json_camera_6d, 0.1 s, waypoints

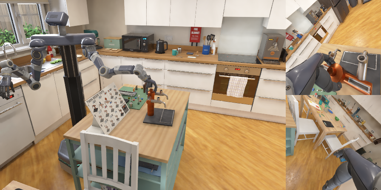R -1030 -8 1515, 0 91 42, 20 41 -89, 96, tips 15 -12 123, 21 106 124, 4 106 125, -13 107 122, -28 104 102. L 68 -25 1604, 1 91 41, -82 24 -52, 62, tips 15 -8 124, 24 -84 125, 6 -85 125, -10 -40 65, -21 -39 59. Base. Camera 877, 0 -91 -42
{"right": {"position": [-1.030, -0.008, 1.515], "rotation": [0.980, -0.088, 0.180, 0.200, 0.410, -0.890], "gripper": 0.096, "thumb": [0.015, -0.012, 0.123], "index": [0.021, 0.106, 0.124], "middle": [0.004, 0.106, 0.125], "ring": [-0.013, 0.107, 0.122], "little": [-0.028, 0.104, 0.102]}, "left": {"position": [0.068, -0.025, 1.604], "rotation": [0.577, 0.336, -0.744, -0.816, 0.244, -0.524], "gripper": 0.062, "thumb": [0.015, -0.008, 0.124], "index": [0.024, -0.084, 0.125], "middle": [0.006, -0.085, 0.125], "ring": [-0.010, -0.040, 0.065], "little": [-0.021, -0.039, 0.059]}, "base": [0.000, 0.000, 0.000]}

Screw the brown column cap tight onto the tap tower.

{"right": {"position": [-1.030, -0.008, 1.516], "rotation": [0.980, -0.088, 0.180, 0.200, 0.409, -0.890], "gripper": 0.096, "thumb": [0.015, -0.012, 0.123], "index": [0.021, 0.106, 0.124], "middle": [0.004, 0.106, 0.125], "ring": [-0.013, 0.107, 0.122], "little": [-0.028, 0.104, 0.102]}, "left": {"position": [0.068, -0.025, 1.603], "rotation": [0.577, 0.336, -0.744, -0.817, 0.244, -0.523], "gripper": 0.045, "thumb": [0.016, -0.031, 0.122], "index": [0.023, -0.074, 0.124], "middle": [0.006, -0.075, 0.123], "ring": [-0.010, -0.040, 0.062], "little": [-0.020, -0.039, 0.056]}, "base": [0.000, 0.000, 0.000]}
